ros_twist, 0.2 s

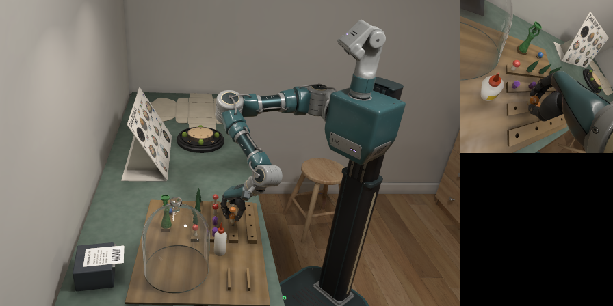R 494 -111 95, 0 0 -100, 34 -94 0, 17, tips 15 29 124, 24 61 126, 6 62 125, -10 41 61, -21 40 55. Base. Camera 1236 729 965, -57 -67 -49, -78 62 6

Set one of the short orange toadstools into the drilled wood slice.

twist: {linear: {x: -0.094, y: -0.253, z: 0.068}, angular: {x: -0.03, y: 0.02, z: 0.05}}
gripper: {position: 0.002}
thumb: {thumb_x: 0.003, thumb_y: 0.005, thumb_z: -0.001}
index: {index_x: 0.000, index_y: 0.000, index_z: 0.000}
middle: {middle_x: 0.000, middle_y: 0.000, middle_z: 0.000}
ring: {ring_x: 0.001, ring_y: 0.004, ring_z: -0.006}
little: {little_x: 0.000, little_y: 0.000, little_z: 0.000}
cmd_vel: {linear: {x: 0.000, y: 0.000}, angular: {z: 0.00}}
